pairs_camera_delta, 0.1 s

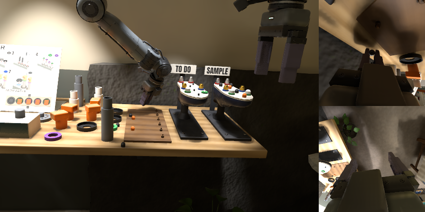R 240 -71 522, -6 96 27, 8 28 -96, 94. L -70 -20 1177, -39 71 58, -67 21 -71, 17. Base. Camera 345, 6 -96 -27

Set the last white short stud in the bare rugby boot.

R: position x=+0 y=+0 z=+0 | L: position x=-1 y=+3 z=+1 rotation rx=+0.7 ry=+2.2 rz=+4.9 grip=-7 | base forward=+0 left=+0 turn_left=+0.0
